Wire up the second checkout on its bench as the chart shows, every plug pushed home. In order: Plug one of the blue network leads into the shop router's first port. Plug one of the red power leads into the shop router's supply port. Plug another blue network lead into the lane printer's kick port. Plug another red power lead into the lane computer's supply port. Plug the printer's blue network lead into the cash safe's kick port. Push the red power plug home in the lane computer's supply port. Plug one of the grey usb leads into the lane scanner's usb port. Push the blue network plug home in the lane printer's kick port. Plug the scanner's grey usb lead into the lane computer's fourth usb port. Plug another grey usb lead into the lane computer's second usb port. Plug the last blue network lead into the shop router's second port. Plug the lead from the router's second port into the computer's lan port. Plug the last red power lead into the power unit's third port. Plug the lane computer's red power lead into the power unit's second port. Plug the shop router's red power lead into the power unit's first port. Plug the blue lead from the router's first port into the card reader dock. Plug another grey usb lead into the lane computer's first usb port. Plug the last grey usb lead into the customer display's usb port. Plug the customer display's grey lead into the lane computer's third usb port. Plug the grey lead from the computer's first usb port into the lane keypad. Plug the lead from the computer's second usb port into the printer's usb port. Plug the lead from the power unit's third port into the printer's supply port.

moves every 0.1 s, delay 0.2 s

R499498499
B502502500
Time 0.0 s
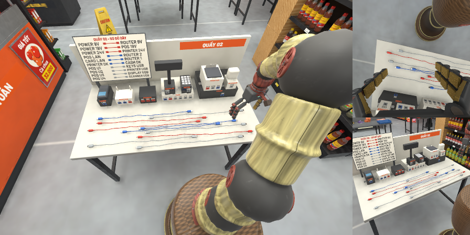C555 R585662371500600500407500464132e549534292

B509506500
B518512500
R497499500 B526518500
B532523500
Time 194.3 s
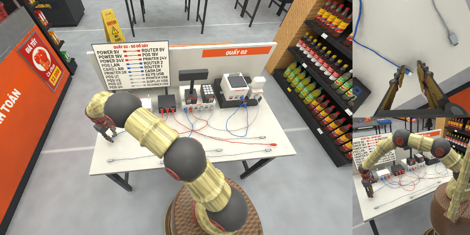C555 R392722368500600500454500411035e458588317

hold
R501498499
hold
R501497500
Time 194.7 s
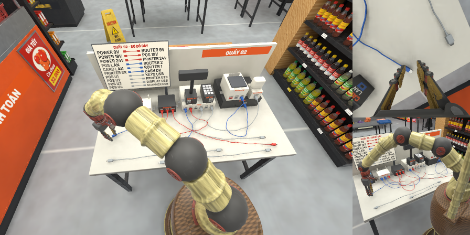C555 R391718368500600500454500411035e459585316

R502491502
R503485504500499500500
R504484509500495500500
R505488512500490500515
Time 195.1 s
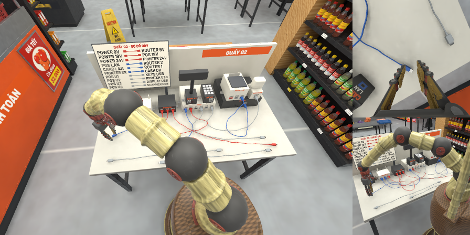C555 R392716368500600500454500411035e460585316

R504493510500482500500
R503496505500476500500
R502498503500473500500
R502498503500473500500
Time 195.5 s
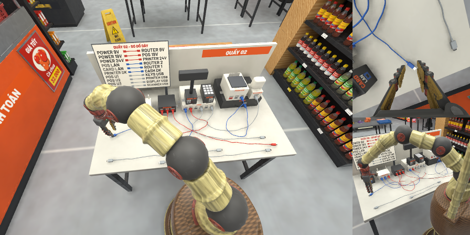C555 R393713373500600500473500404038e461583317

R502499503500473500500
R502499503501473500500
R502500502501474500500
R502501501500476500500
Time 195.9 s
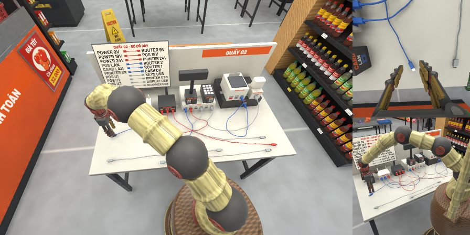C555 R393713374500600500513500401050e461584318

R502501501500480500500
R502501501500484500500
R502503500500491500500
R502506500500496500500
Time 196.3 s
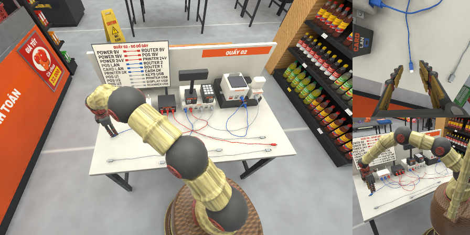C555 R394714375500600500545500411050e461585319

R501505500
Re495504504
hold
hold
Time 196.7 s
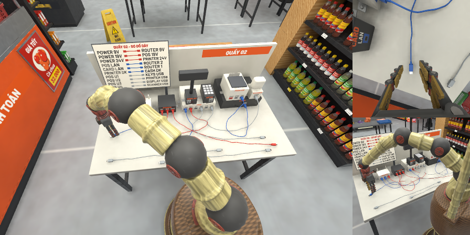C555 R394717375501600500551500414050e460587320

hold
R502498499
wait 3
R501503499500501501478
R501509499500502501500
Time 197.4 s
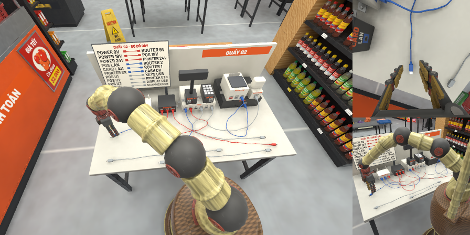C555 R394717375500600500551500414050e460586320

R501515499500503500500
R501516499
R501514499
R501509499
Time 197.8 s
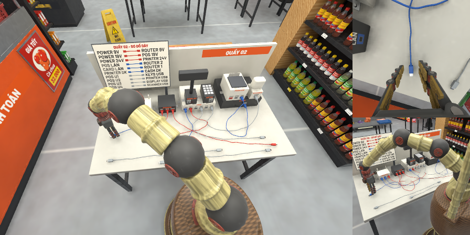C555 R393722375500600500548500412042e459589321

hold
R502499499
hold
R502499500500501500472
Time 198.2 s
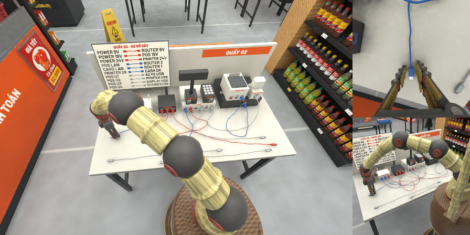C555 R394726375500600500548500412028e458592321

hold
R501498499
hold
hold
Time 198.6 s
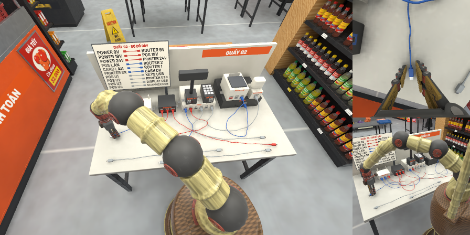C555 R394726375500600500547500412025e458592321

hold
hold
hold
hold
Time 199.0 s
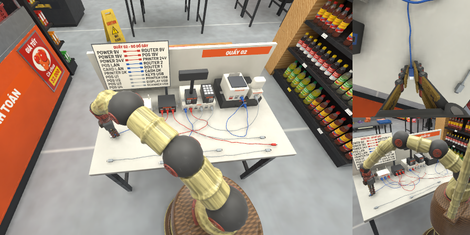C555 R394726375500600500547500412014e458592321

hold
R501490500
R501482500
R502478500500506500500
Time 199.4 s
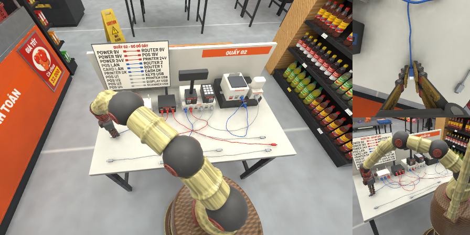C555 R394726375500600500547500412014e458592321

R503479500500512500500
R501481502500519500500
R501485502500525500500
R503489504500528500500
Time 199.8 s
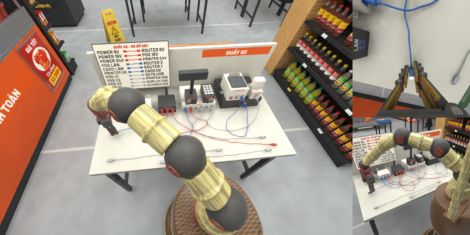C555 R394717376500600500536500407014e460587320

R504490507500528500500
R504492509500527500500
R504494510500527500500
R505495510500528500500
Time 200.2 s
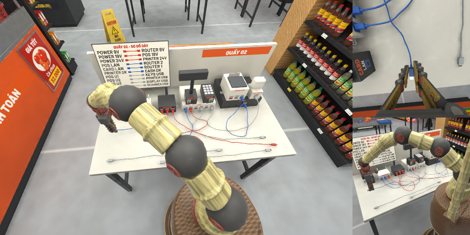C555 R395713378500600500496500400014e461585320

R505496510500528501500
R505497510500527501500
R505497511500527500500
R505497511501528500500
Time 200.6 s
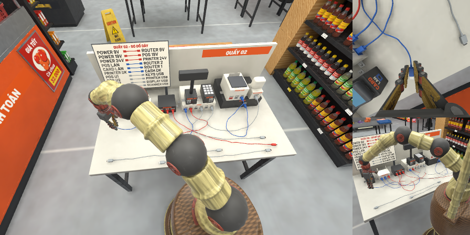C555 R396712383500600500456500410014e463586322

R505498510501528500500
R505498510500527500500
R504498511500527500500
R504500512500528501500
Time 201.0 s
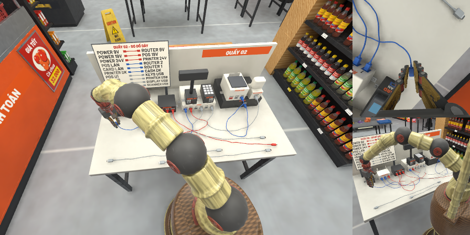C555 R398712387500600500423501436014e463587325

R504502510500528501500
R503502509500525500500
R502501509501522500500
R503506512501514500500
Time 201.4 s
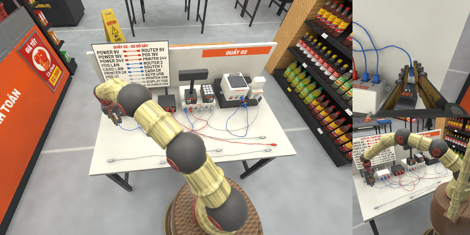C555 R399713392500600500404500472014e464590327

R502510515500507501500
R502510514
R501508510
R501502504
